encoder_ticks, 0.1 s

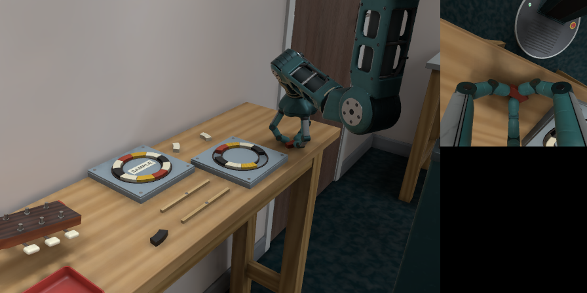R joints 30 -9 110 -37 -85 -112, 278 -191 5, 0 0 -100, 17 99 0, 18, tips 0 -16 137, 15 9 137, -16 9 137. Torso joints 771. Base. Camera -85 801 508, 46 -77 -45, -85 -53 3
2391,1942,3296,1626,1077,772,18,0,-16,137,15,9,137,-16,9,137,771,0,0,2048

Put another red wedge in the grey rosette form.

2390,1942,3296,1626,1076,772,3,0,-15,135,9,5,133,-9,5,133,771,0,0,2048
